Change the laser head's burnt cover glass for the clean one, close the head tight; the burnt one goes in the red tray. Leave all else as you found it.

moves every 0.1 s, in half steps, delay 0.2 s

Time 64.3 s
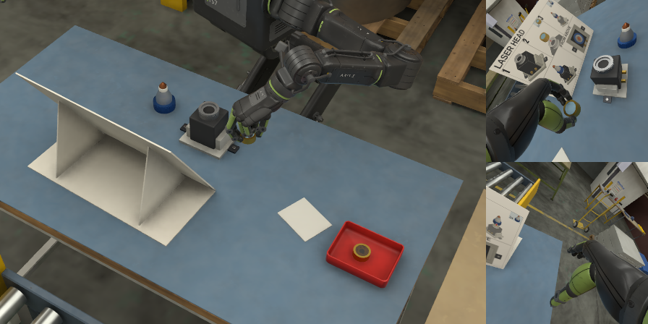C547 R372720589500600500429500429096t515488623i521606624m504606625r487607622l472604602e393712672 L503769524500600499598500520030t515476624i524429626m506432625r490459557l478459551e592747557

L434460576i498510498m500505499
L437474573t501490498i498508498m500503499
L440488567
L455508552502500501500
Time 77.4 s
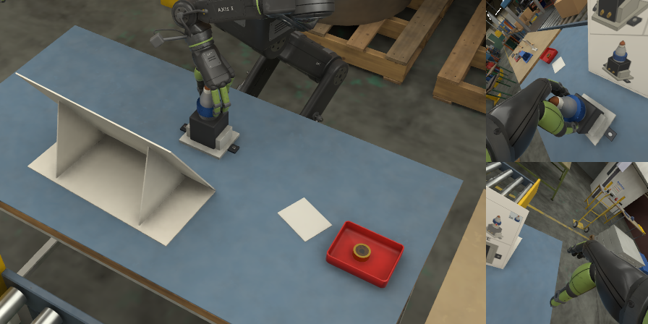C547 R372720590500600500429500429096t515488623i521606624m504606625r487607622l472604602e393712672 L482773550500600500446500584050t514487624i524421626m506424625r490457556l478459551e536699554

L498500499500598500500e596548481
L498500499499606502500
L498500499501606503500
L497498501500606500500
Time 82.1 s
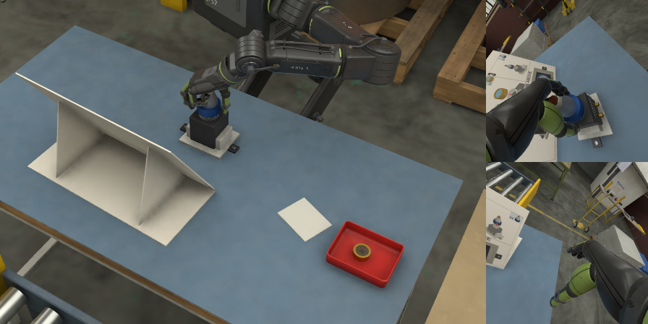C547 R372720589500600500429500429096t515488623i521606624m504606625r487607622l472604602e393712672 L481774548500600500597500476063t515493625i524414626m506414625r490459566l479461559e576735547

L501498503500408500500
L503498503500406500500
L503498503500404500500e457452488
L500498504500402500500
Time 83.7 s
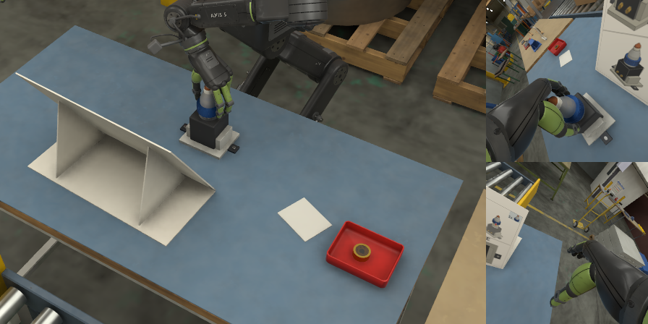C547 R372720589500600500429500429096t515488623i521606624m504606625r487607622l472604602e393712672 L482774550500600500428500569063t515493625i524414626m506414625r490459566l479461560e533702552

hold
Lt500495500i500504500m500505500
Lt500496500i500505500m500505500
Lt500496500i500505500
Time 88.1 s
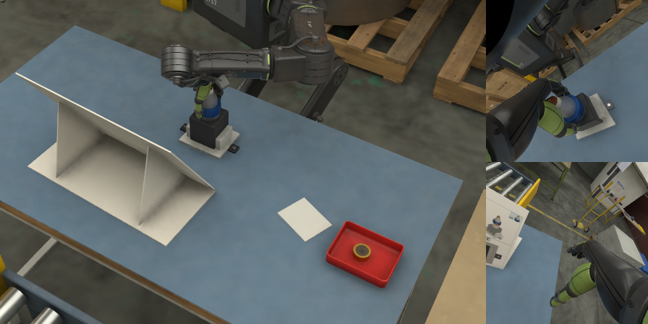C547 R372720589500600500429500429096t515488623i521606624m504606625r487607622l472604602e393712672 L480774550500600500455500410060t515491624i524415625m507417625r490457556l478458551e539729539

L501498503500468500500r500500502
L499498502500424500500r500500502
L501498498499400502500r500500502l500500502e578506506
L503496499499394502500r500500502
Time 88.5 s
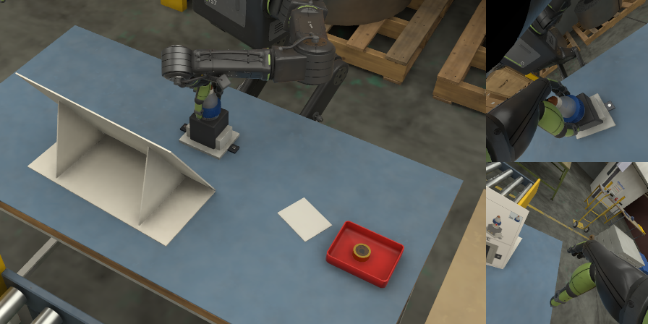C547 R372720589500600500429500429096t515488623i521606624m504606625r487607622l472604602e393712672 L480774550500600500463500407064t515492624i524414625m507414625r490459561l479461557e540729539

L503496499502392501500r500500502l500500501
L501498498502390501500r500500502e594512524
L501498498499390502500
L502496501499392502500r500501501
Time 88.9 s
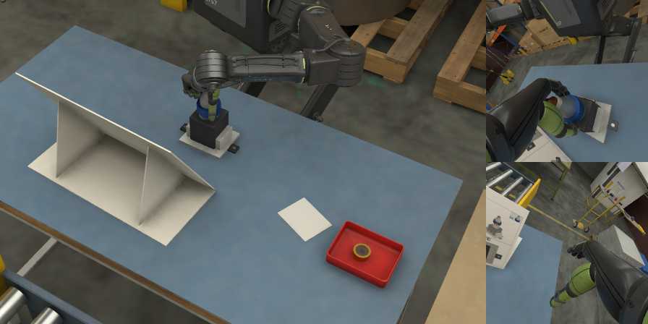C547 R372720589500600500429500429096t515488623i521606624m504606625r487607622l472604602e393712672 L480774549501600500538499407064t515493624i524414625m507414625r490459564l478461559e558732541

L504496502501394503500
L504496502501400503500
L502498501500406500500
L501498503500410500500e518492513
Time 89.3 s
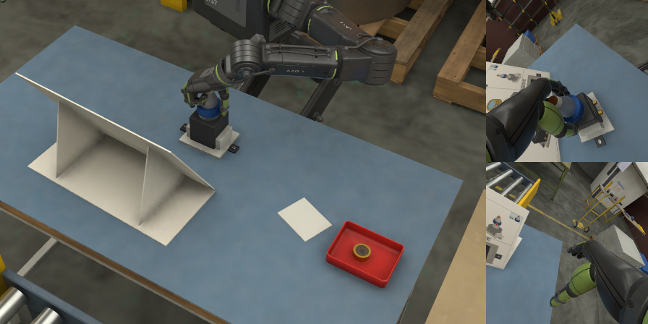C547 R372720589500600500429500429096t515488623i521606624m504606625r487607622l472604602e393712672 L481774549501600500593499462064t515493624i524414625m507414625r490460566l478461559e575735547

L501498503500408500500
L503496503500408500500
L503498503500406500500
L502498505500404500500
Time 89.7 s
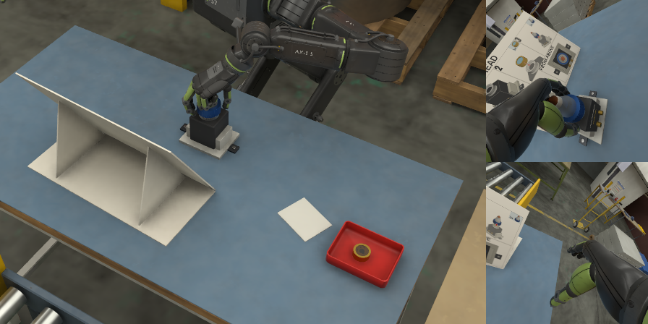C547 R372720589500600500429500429096t515488623i521606624m504606625r487607622l472604602e393712672 L481774549501600500596499529064t515493624i524414625m507414625r490460566l478461559e580735550

L500498504500400500500e420430482
L500498504500394500500
L502498505501392498500e388422492
L502498505501392498500
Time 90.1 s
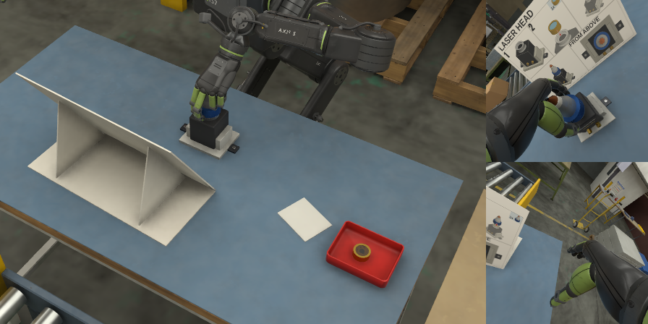C547 R372720589500600500429500429096t515488623i521606624m504606625r487607622l472604602e393712672 L482774549500600501553500585064t515493624i524414625m507414625r490460566l478461559e569725547

L502498505499392497500e388444507
L501498507502390496500e395444519
L499498506502390496500e408446529
L499496506501418498500e435458528
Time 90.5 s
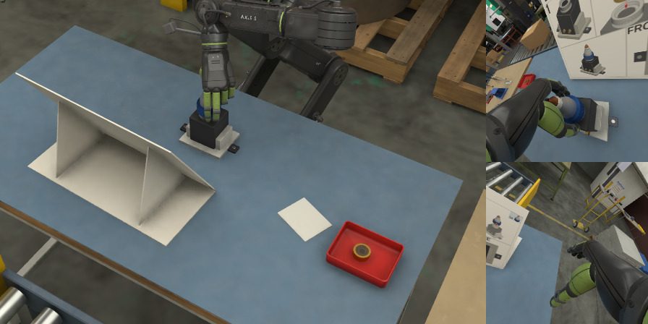C547 R372720589500600500429500429096t515488623i521606624m504606625r487607622l472604602e393712672 L482774549499600500477500597064t515493624i524414625m507414625r490460566l478461559e546711546

L500498504500462500500
L502498501500490500500
L504500502
Lt500498500i500502500m500501500
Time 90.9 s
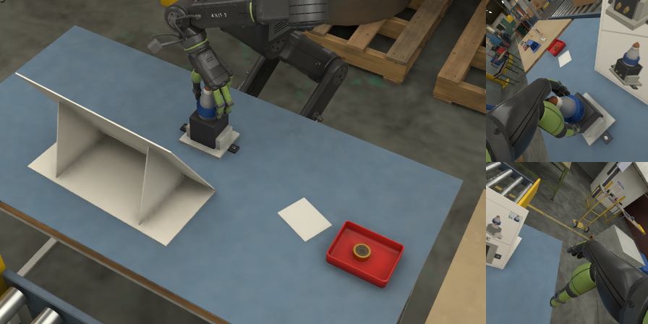C547 R372720590500600500429500429096t515488623i521606624m504606625r487607622l472604602e393712672 L482774550500600499428500570064t515493624i524414625m507414625r490460566l478461559e533702551

Lt500494500i500506500m500505500
hold
Lt500495500i500505500m500505500
Lt500501500i500504500m500505500
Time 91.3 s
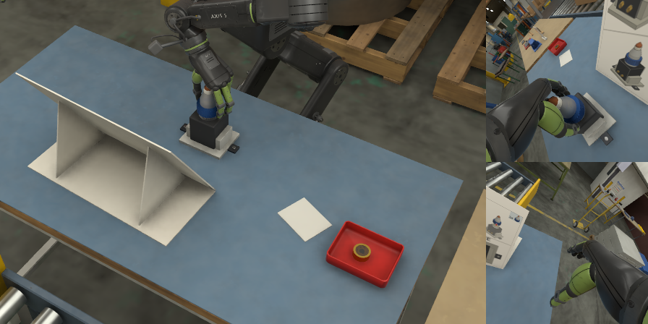C547 R372720589500600500429500429096t515488623i521606624m504606625r487607622l472604602e393712672 L482774550500600500428500569060t515491624i524416625m507415625r490460566l478461559e533702551

Lt501488499i499506500m500505499r500500499l501500499
Lt502476497i499511499m500509498r500500497l501500497
Lt502469494i499514498m499511497
Lt502473495i499512498m499510497r500500497
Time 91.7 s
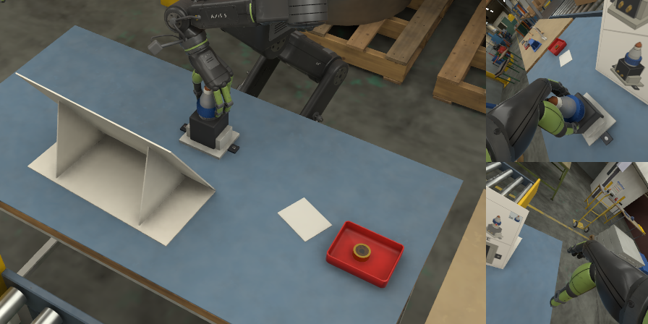C547 R372720589500600500429500429096t515488623i521606624m504606625r487607622l472604602e393712672 L482774550500600500428500569052t515488624i524420625m507421625r490460565l479461559e533702551

L503498499500528500500t502475495i499514498m500511497r500500497l501499497
L503498497500572500500t502479497i499512499m500509498
L503498497499600502500t502482497i499511499m500508498r500500497e576516492
L503498497499608502500t502484498i499509499m500507499r500499497l500500498
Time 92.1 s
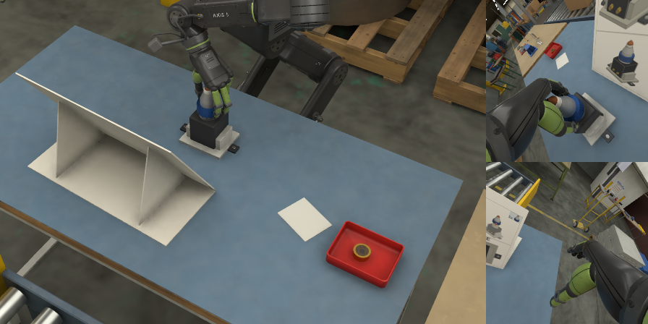C547 R372720589500600500429500429096t515488623i521606624m504606625r487607622l472604602e393712672 L482774550500600500439500579050t514486624i524420625m506422625r490460561l479461555e534703551

L502498496500608500500t501486498i499508499m500505499l500500498
L499498497500606500500t500487498r500499498e611562492
L498498499500606500500t500488498i499507499m500504499r500499498l500499499
L500498500497606501500l500499499
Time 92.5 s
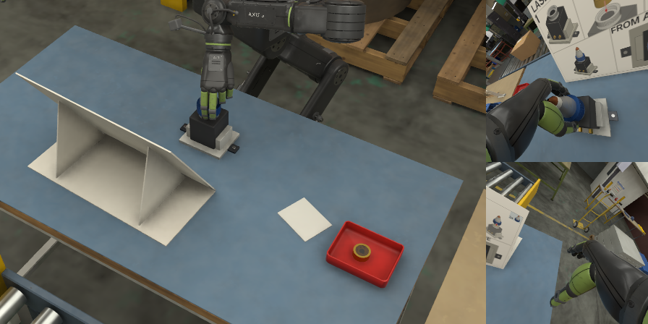C547 R372720589500600500429500429096t515488623i521606624m504606625r487607622l472604602e393712672 L482774549500600501513499599051t515487624i524421625m506422625r490459558l479460553e554709548

L500498500497602501500t501487498r499499499
L499498502499596502500t501485498i500508499m500505499r499499499l500499499e561564516
L497498501500592500500m500506499
L497496501500590500500t500485498i499509499r500499499
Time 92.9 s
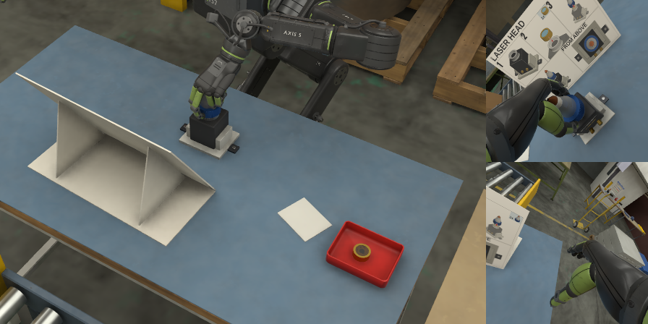C547 R372720589500600500429500429096t515488623i521606624m504606625r487607622l472604602e393712672 L482774549500600500572500569051t515487624i524420625m506422625r490459557l479459552e575726549

L497496503500590500500i499509499r500499499
L497498503499590502500e486520487
L498496504499594502500e470520478
L498496504498598499500
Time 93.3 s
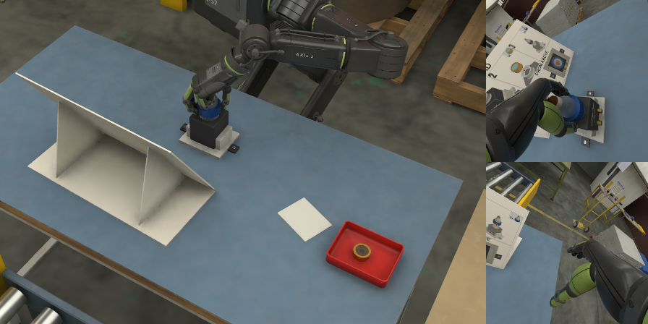C547 R372720589500600500429500429096t515488623i521606624m504606625r487607622l472604602e393712672 L481774549501600500600499510051t515487624i524420625m506422625r490458556l478458551e580734550

L498498505498606499500
L498496505500608500500t499486499
L499496506500608500500e414482471
L499498506497610501500
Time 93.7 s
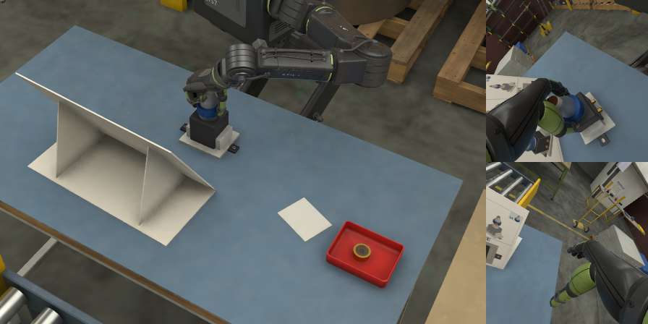C547 R372720589500600500429500429096t515488623i521606624m504606625r487607622l472604602e393712672 L481774549500600500575500434051t515486624i524420625m506421625r490457556l478458551e571735545

L499498506497610501500e404484479
L502498505500608500500e405482486
L502498505498608499500e407478494
L502498505498590499500
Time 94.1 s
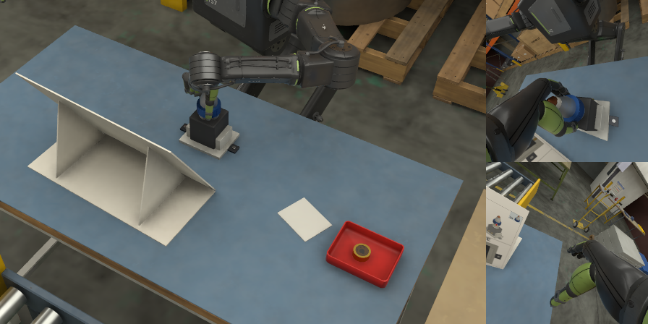C547 R372720589500600500429500429096t515488623i521606624m504606625r487607622l472604602e393712672 L480774550499600500505500400051t514487624i524420625m506421625r490457556l478458551e552732539

L503498503499546497500
hold
hold
L502498501500500500500
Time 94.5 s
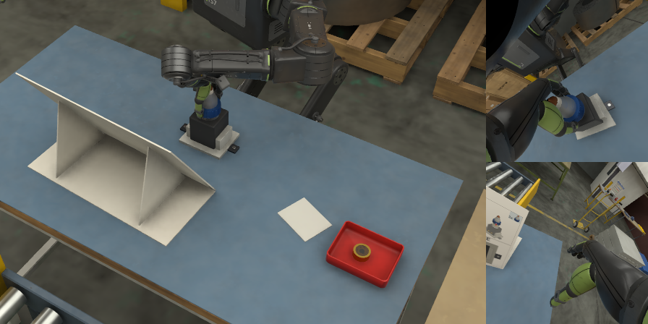C547 R372720589500600500429500429096t515488623i521606624m504606625r487607622l472604602e393712672 L480774550500600500455500411051t514487624i524421625m506422625r490457556l478458551e539730539

Lt502486498i499508499m501505499
hold
Lt501492500i500504500m500503500
Lt500499500i500501500m499500500
Lt500502500i500498500m499498500
L501498503t500504500i500496500m500496500
Lt500505500i500494500m500493500r500501502l500501501
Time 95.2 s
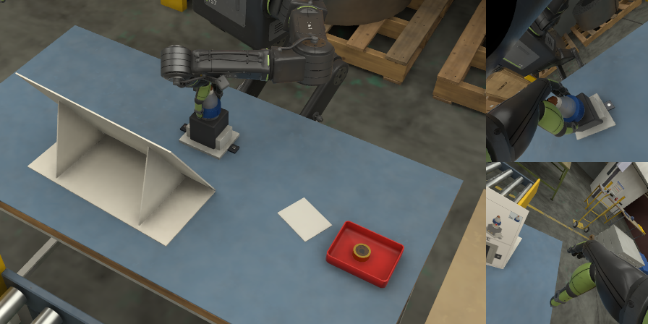C547 R372720589500600500429500429096t515488623i521606624m504606625r487607622l472604602e393712672 L481774550500600500455500411053t513488625i524420625m506421626r490457556l478458551e538730539

Lt501505500r500501504l500501504
Lt501502500i500498500m500497500l500501503
Lr500501506l501501505
L500498500499480502500t501499500l500500503
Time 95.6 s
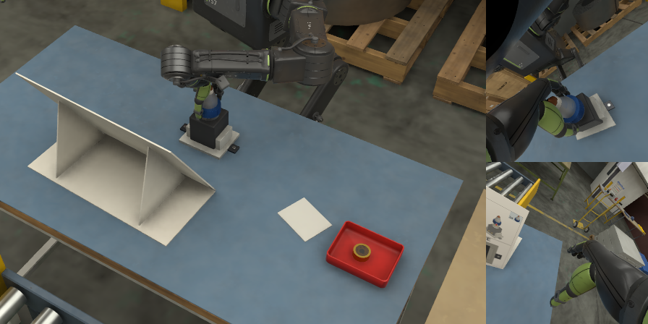C547 R372720589500600500429500429096t515488623i521606624m504606625r487607622l472604602e393712672 L481774550500600500455500411064t514493624i524414625m506414626r490458558l478459553e538730539

L500498500499438502500r500500504l500500503e545500502
L501496498500404500500r500500502l500500502
L503496499500394500500r500500502
L503498499500392500500e589510516
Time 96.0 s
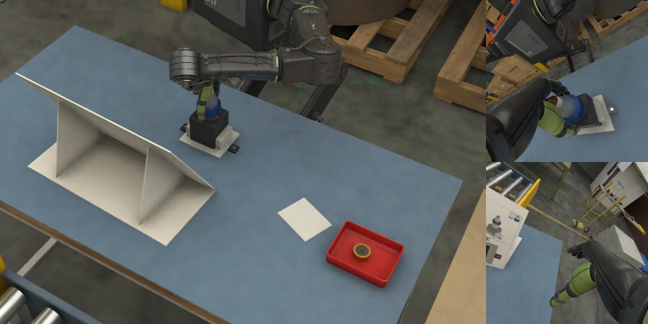C547 R372720589500600500429500429096t515488623i521606624m504606625r487607622l472604602e393712672 L480774550500600500484500401063t515492624i524414625m506414626r490459564l478460557e543730539

L503498499502392501500l501500501
L503496499501390503500r500501501
L503496499499392502500l500501501
L502498501499394502500l500501501e571512532
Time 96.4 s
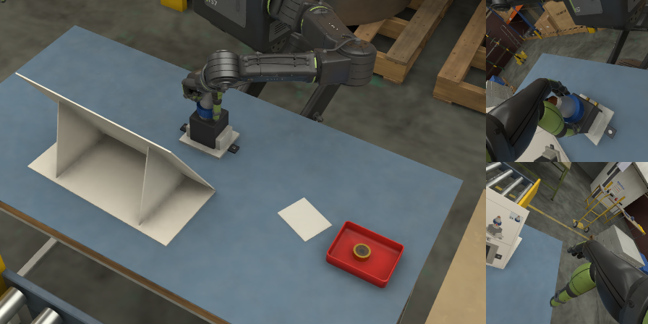C547 R372720589500600500429500429096t515488623i521606624m504606625r487607622l472604602e393712672 L481774549501600500551499414063t515492624i524414625m506414626r490459565l478460558e562732542

L501498503501400503500
L501496503501404503500
L504498502500408500500
L503498503500408500500
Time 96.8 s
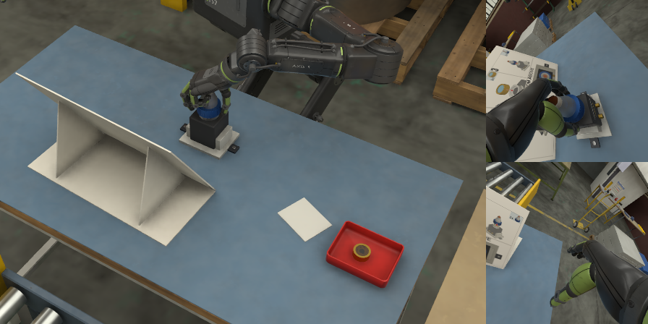C547 R372720589500600500429500429096t515488623i521606624m504606625r487607622l472604602e393712672 L481774549500600500598500482063t515492624i524414625m506414626r490460566l478461560e577735548

L503498503500408500500
L501496503500406500500e469460491
L501496503500404500500
L502498505500400500500
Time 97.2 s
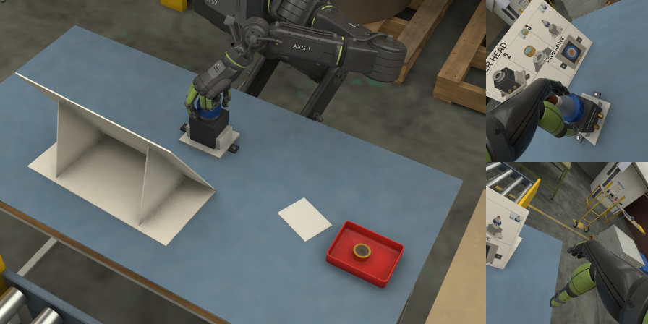C547 R372720589500600500429500429096t515488623i521606624m504606625r487607622l472604602e393712672 L482774549500600500588500548063t515492624i524414625m506414626r490460566l478461560e579735549

L502498505501396498500e405424482
L500498504501392498500
L500498504501392498500e383430496
L502500505501390498500
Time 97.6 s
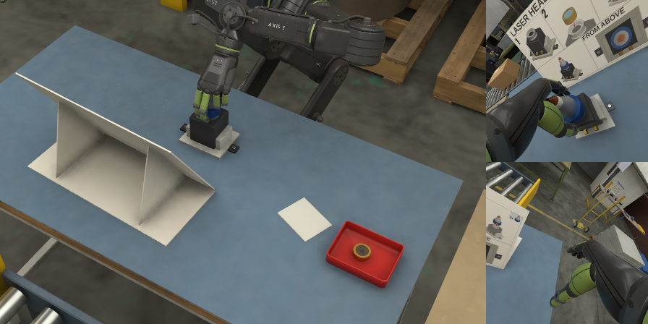C547 R372720589500600500429500429096t515488623i521606624m504606625r487607622l472604602e393712671 L482774549499600500532500595063t515492624i524414625m506414626r490460566l478461560e565722546

L502498505501390498500e394442517
L501498507501392498500e405444526
L501496507501408498500e427452531
L500498504501448498500
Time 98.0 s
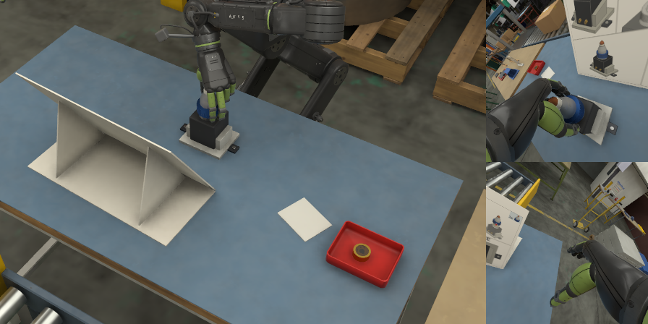C547 R372720589500600500429500429096t515488623i521606624m504606625r487607622l472604602e393712672 L482774550499600500454500589063t515492624i524414625m506414626r490460566l478461560e543709547

hold
hold
hold
hold
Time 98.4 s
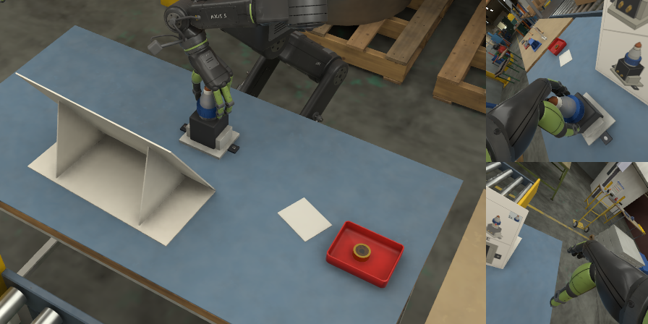C547 R372720590500600500429500429096t515488623i521606624m504606625r487607622l472604602e393712672 L482774550500600500428500569063t515492624i524414625m506414626r490460566l478461560e533703551

Lt500497500i500503500m501504500
Lt500495500i500505500m501505500
Li500505500m500505500
Lt500496500i500505500m500505500
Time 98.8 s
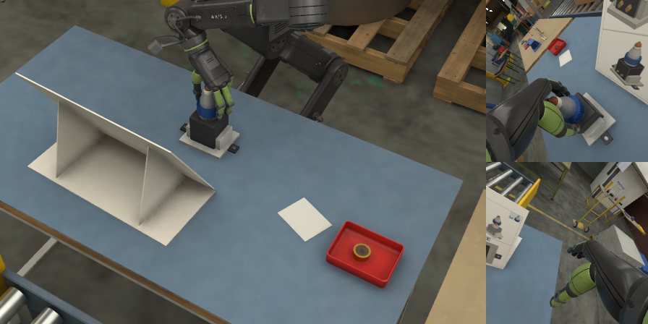C547 R372720589500600500429500429096t515488623i521606624m504606625r487607622l472604602e393712672 L482774550500600500428500570061t515491624i524416625m506416626r490460566l478461560e533703551

Lt500498500i500501500m500502500
Lt501485498i499507499m500506498r500499498l500500498
Lt502474496i499512499m500511497r500500497l501500497
Lt502470494i499514498m499512496
L502498501500502500500t502472495i499515498m499513497r500500497l501499497
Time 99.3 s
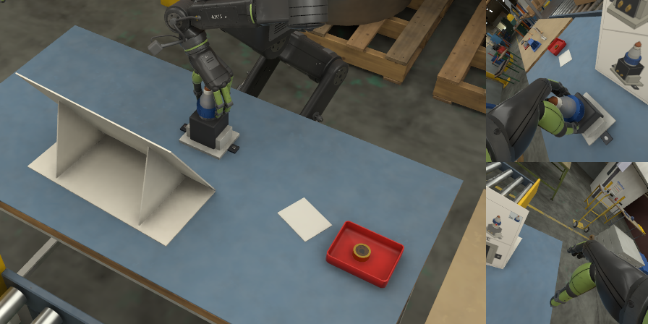C547 R372720589500600500429500429096t515488623i521606624m504606625r487607622l472604602e393712672 L482774550500600500428500570052t515488624i524420625m506421625r490460565l478461559e533703551

L503498499500536500500t502476496i499513498m500511498r500500497
L503498497500578500500t502479497i499512499m500509499l501499498e553506495
L503498497499602502500t502481498i499510499m500508499r500500497l500500498
L501498498499608502500t502483498i499508499m500506499l500500498
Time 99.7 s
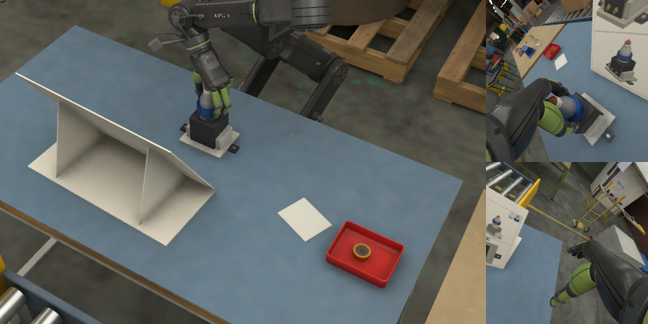C547 R372720589500600500429500429096t515488623i521606624m504606625r487607622l472604602e393712672 L482774550500600500442500581050t514487624i524421625m506422625r490460561l479460555e535704551

L501498498500610500500t501485498r500499497l500500498e608550489
L501498498500610500500t501487498i499507499m501505498l500499498
L498498499497606501500m501505499r500499498
L498498499497604501500e599582509
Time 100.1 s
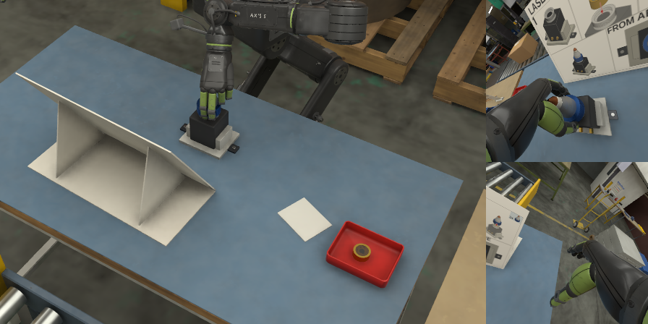C547 R372720589500600500429500429096t515488623i521606624m504606625r487607622l472604602e393712672 L482774549500600501518499598051t515487625i524420625m506422625r490460558l479460553e555710548

L499498502499600502500t501485498m500505499r500499499l500499499
L499498502500596500500i499508500m500506499
L497498501500590500500i499508499r499499499
L497498503499590502500i499509499r499499499
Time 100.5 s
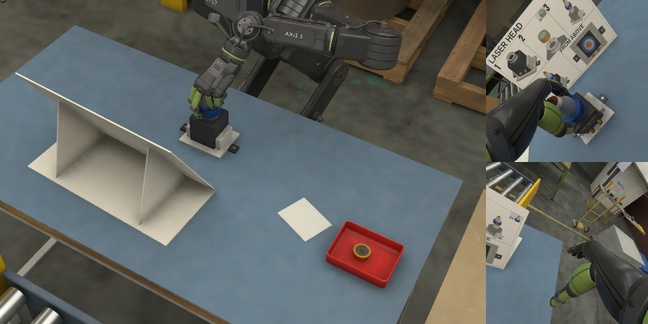C547 R372720589500600500429500429096t515488623i521606624m504606625r487607622l472604602e393712672 L482774549500600500580500560051t515487624i524420625m506422625r490459557l478459551e576727549

L497498503499592502500
L497498503498592499500e482514486
L498496504498594499500
L498498504500600500500
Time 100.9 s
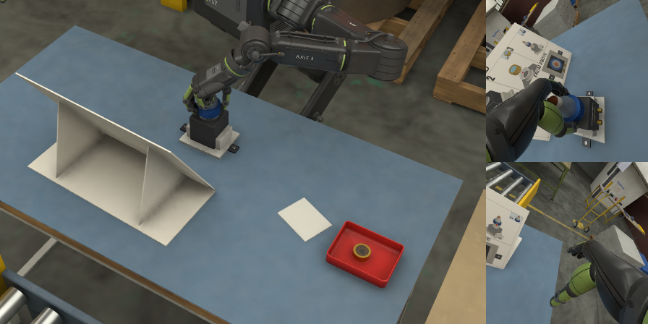C547 R372720589500600500429500429096t515488623i521606624m504606625r487607622l472604602e393712672 L481775549500600500600500498051t515487624i524420625m506422625r490458556l478458551e580735550

L498498505500604500500
L499498506499608502500t499486499
L499498506499608502500
L499498506498610499500
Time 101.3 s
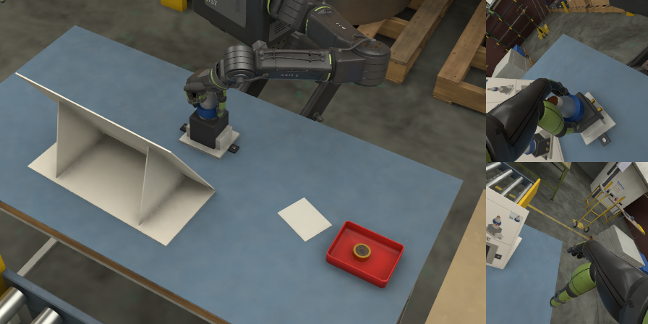C547 R372720589500600500429500429096t515488623i521606624m504606625r487607622l472604602e393712672 L480775549501600500572500431051t516487624i524420625m506422625r490458556l478458551e570734545

L500498504498610499500e400484480
L502498505498610499500e406478489
L502498505498608499500
L503498503500580500500e437490498
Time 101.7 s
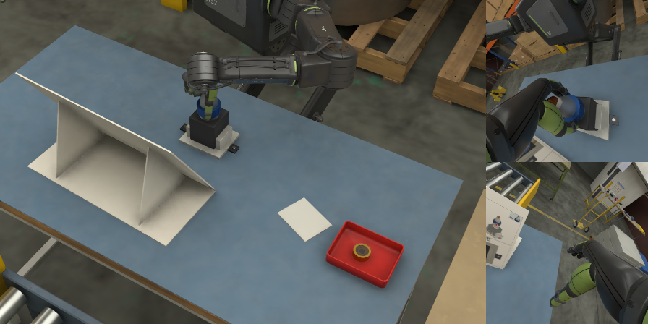C547 R372720589500600500429500429096t515488623i521606624m504606625r487607622l472604602e393712672 L480775550500600500500500400051t514487624i524420625m506422626r490458556l478458551e551732539

L501498503500538500500
hold
hold
L502498501t501487499i499507500m500505499
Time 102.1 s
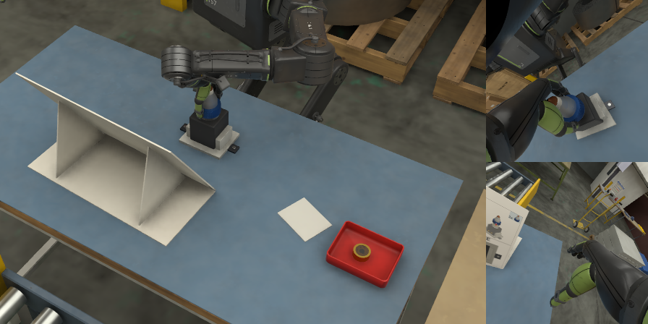C547 R372720589500600500429500429096t515488623i521606624m504606625r487607622l472604602e393712672 L480775550500600500455500411051t515487624i524420625m506422625r490458556l478458551e539729539

Lt500494500i500504500m500503500
Lt500501500i500499500m500499500
Lt500502500i500498500m500498500
Lt500504500i500496500m500496500
Lt500505500i500494500m500493500r500501502l500501502
Lt501504500i500496500r500501504l501502503
Lt501501500r501503505l501502505
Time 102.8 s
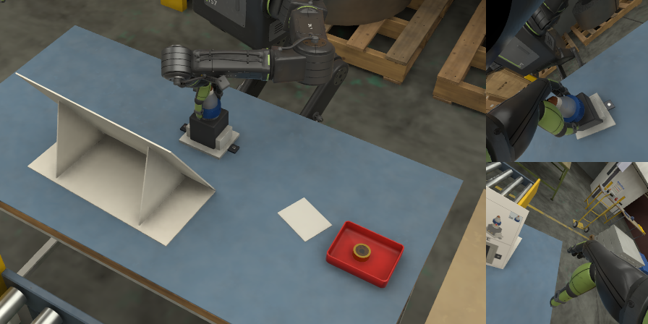C547 R372720589500600500429500429096t515488623i521606624m504606625r487607622l472604602e393712672 L480775550500600500455500411056t514490625i524418626m506419626r490458556l478458551e539729539

Lr500501506l500501503
L501498503500472500500i500501500
L499498502500430500500r500499503l500500502
L501496498500400500500r500500502e575508505
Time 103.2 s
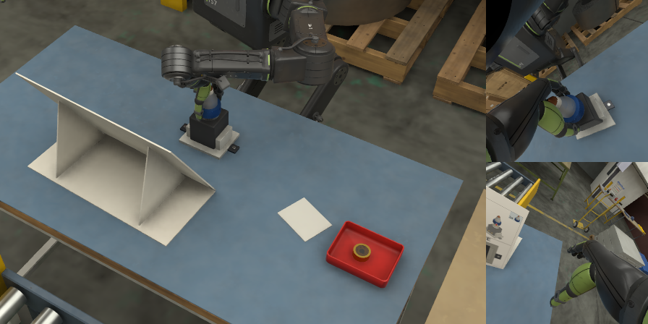C547 R372720589500600500429500429096t515488623i521606624m504606625r487607622l472604602e393712672 L480775550500600500455500410064t515493625i524414626m506414626r490460561l479460555e539729539

L503496499502394501500r500500502
L503496499502392501500l500500502e595510518
L501498498500392500500r500500501
L501498498499392502500
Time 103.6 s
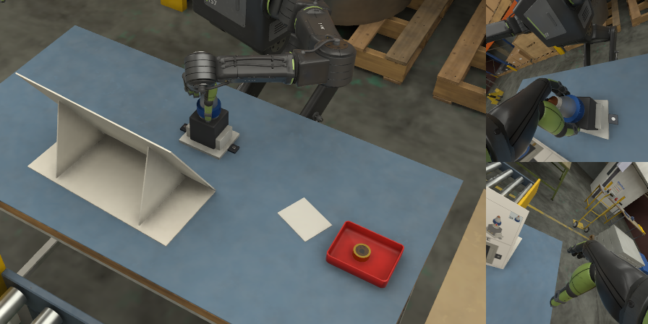C547 R372720589500600500429500429096t515488623i521606624m504606625r487607622l472604602e393712672 L480775550501600500517500401063t515492625i524414626m506414626r490460565l478461557e553731540

L502498501499392502500l501500501e582514532
L502496501499396502500
L502496501499402502500
L503498503501404503500
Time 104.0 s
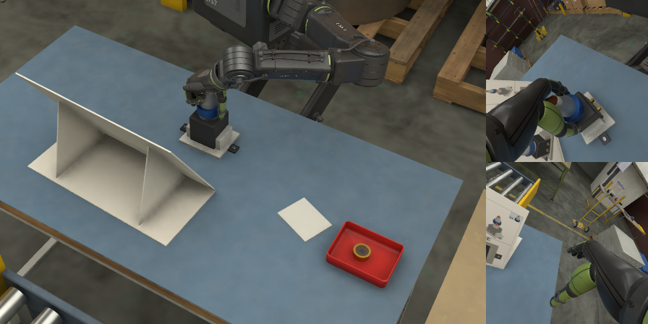C547 R372720589500600500429500429096t515488623i521606624m504606625r487607622l472604602e393712672 L481775549501600500583499444063t515492625i524414626m506414626r490460566l478461559e572734545

L503498503502408501500
L503498503500408500500
L501496503500408500500e486472496
L500496504500406500500
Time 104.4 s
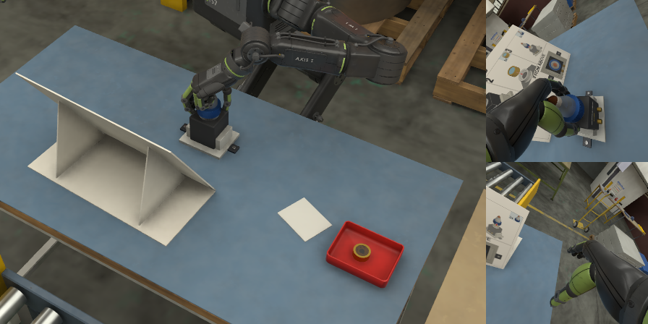C547 R372720589500600500429500429096t515488623i521606624m504606625r487607622l472604602e393712672 L481775549500600500599499511063t515492625i524414626m506414626r490460566l479461559e580737549

L503498503500404500500
L503498503500400500500e425434482
L500498504500396500500
L500498504501392498500
